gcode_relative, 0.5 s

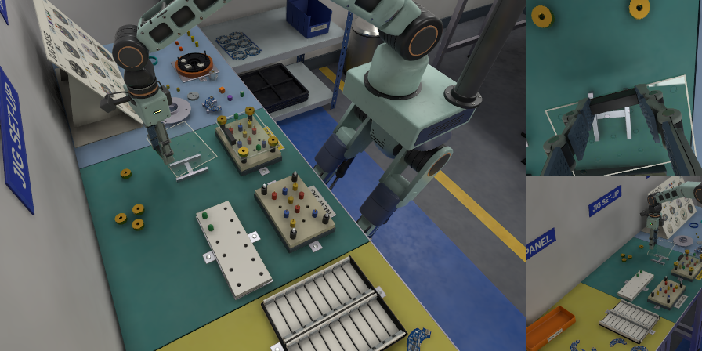R 630 -155 96, 1 0 -100, 13 -99 0, 53. Base. Camera 724 527 756, -32 -56 -77, -87 49 0

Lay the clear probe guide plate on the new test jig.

G91 G1 X-48.8 Y81.3 Z21.9 A0.2 B0.3 C-2.9 S42.9
